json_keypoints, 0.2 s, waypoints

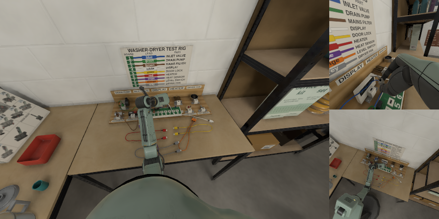R 727 -184 961, 63 -9 -77, -1 -99 11, 2, tips 13 39 149, 22 68 151, 8 53 80, -13 50 71. Base. Head -17 46. Camera 107 -24 1516, 67 -20 -72, -29 -96 0
{"arm": {"points": [651.2, -173.3, 1053.9, 727.0, -172.8, 960.2, 726.9, -194.9, 962.6], "thumb": [13.2, 39.4, 149.4], "index": [22.1, 68.2, 150.8], "middle": [8.2, 53.3, 79.5], "ring": [-13.3, 50.3, 70.7]}, "base": [0.0, 0.0, 0.000], "head": [-0.296, 0.800]}

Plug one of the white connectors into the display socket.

{"arm": {"points": [640.0, -165.5, 1064.0, 702.3, -168.4, 961.0, 707.0, -187.1, 966.3], "thumb": [15.8, 52.8, 145.9], "index": [23.7, 55.8, 147.2], "middle": [8.2, 53.6, 77.3], "ring": [-13.3, 51.2, 68.6]}}
